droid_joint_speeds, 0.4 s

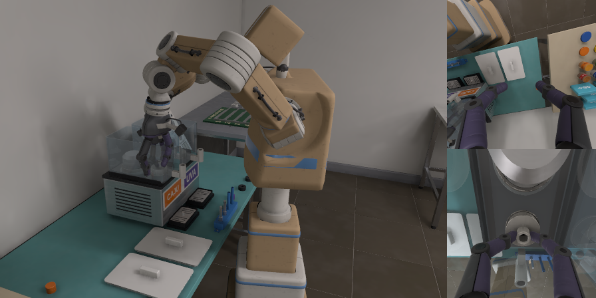R joints 103 4 -129 65 -60 27 -101, 479 -171 253, -1 -1 -100, -26 -97 2, 16, tips 0 -14 144, 0 19 145. L joints 151 45 -128 115 -77 36 37, 347 331 474, 8 -4 -100, 42 91 0, 48, tips 0 33 146, 0 -32 146. Torso joints 590. Base. Camera 106 1172 868, 7 -93 -37, -100 -9 3

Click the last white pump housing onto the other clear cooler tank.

[-0.01, 0.00, -0.01, -0.01, 0.00, 0.00, -0.01, 0.86, 0.000, -0.073, 0.039, 0.000, 0.111, 0.063, 0.00, 0.00, 0.00, -0.01, 0.00, 0.00, 0.00, 0.61, 0.000, 0.000, 0.000, 0.000, 0.000, 0.000, 0.000, 0.000, 0.000, 0.000]
